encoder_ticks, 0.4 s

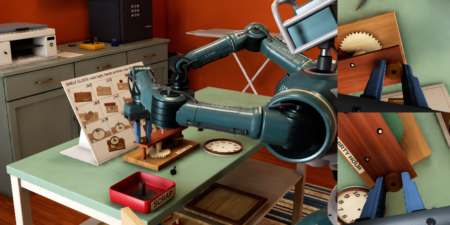R joints 118 19 -125 81 -58 73 166, 520 -105 92, 0 0 -100, 89 -45 0, 24. L joints 96 21 -90 71 95 -94 -165, 551 104 93, 0 0 -100, 59 81 0, 25. Torso joints 253. Base. Camera -140 1253 604, 44 -85 -30, -89 -46 0
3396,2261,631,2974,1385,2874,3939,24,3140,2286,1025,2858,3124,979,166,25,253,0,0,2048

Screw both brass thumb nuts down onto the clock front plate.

3396,2263,630,2978,1384,2872,3940,35,3140,2287,1025,2858,3124,979,166,40,253,0,0,2048
